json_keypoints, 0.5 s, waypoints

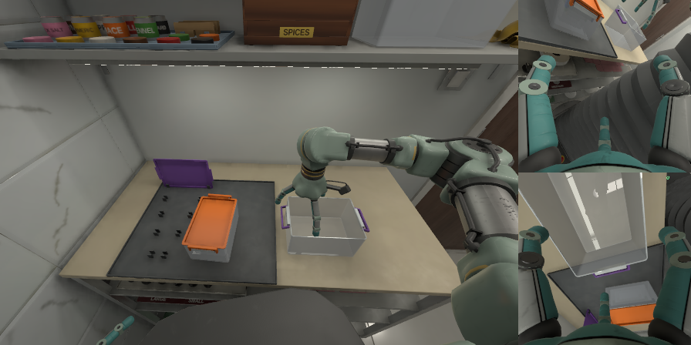R 444 -217 159, -1 -3 -100, -50 86 -3, 142, tips 0 -88 142, 75 43 143, -75 43 143. L 182 218 112, 52 -79 -32, -9 -43 90, 142, tips 0 82 147, 71 -41 147, -71 -41 147. Base. Camera 106 -14 640, 73 -12 -67, -17 -99 0
{"right": {"points": [445.4, -212.5, 278.9, 485.1, -286.6, 161.0, 403.4, -146.7, 156.9], "thumb": [0.0, -88.4, 142.1], "index": [75.1, 43.4, 142.9], "middle": [-75.2, 43.3, 143.3]}, "left": {"points": [119.7, 313.0, 151.0, 174.7, 183.3, 184.9, 189.6, 253.0, 39.3], "thumb": [0.0, 82.0, 146.6], "index": [71.1, -41.1, 146.5], "middle": [-71.1, -41.1, 146.5]}, "base": [0.0, 0.0, 0.000]}

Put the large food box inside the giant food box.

{"right": {"points": [466.4, -74.4, 272.4, 547.0, -83.3, 152.4, 385.4, -71.1, 152.4], "thumb": [0.0, -86.6, 143.7], "index": [75.6, 43.1, 144.0], "middle": [-75.6, 43.8, 143.6]}, "left": {"points": [119.4, 313.1, 151.0, 174.4, 183.5, 184.9, 189.3, 253.1, 39.3]}, "base": [0.0, -0.1, 0.000]}
